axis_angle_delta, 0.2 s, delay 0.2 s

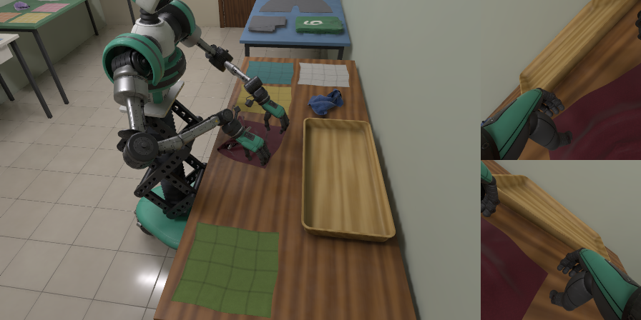R 445 -193 838, 9 -1 -100, 99 -13 9, 42, tips 15 19 124, 21 76 126, 4 77 125, -13 77 122, -27 79 109. L 497 31 821, 1 0 -100, -98 22 -1, 44, tips 15 -17 125, 21 -76 126, 4 -76 125, -13 -77 122, -28 -79 109. Base. Camera 567 -1150 1680, -14 74 -66, 99 16 -3

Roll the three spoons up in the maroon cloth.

right position: 0.9 4.5 -1.8; rotation: 0.05 0.61 -0.79 4.7; gripper: 4.2; thumb: 0.0 -0.1 0.0; index: 0.0 -0.1 0.0; middle: 0.0 -0.1 0.0; ring: 0.0 -0.1 0.0; little: 0.0 -0.1 0.0
left position: 0.8 2.6 -0.8; rotation: -0.05 0.06 1.00 0.7; gripper: 4.3; thumb: 0.0 0.0 0.0; index: 0.0 0.0 0.0; middle: 0.0 0.1 0.0; ring: 0.0 0.0 0.0; little: 0.0 0.0 0.0
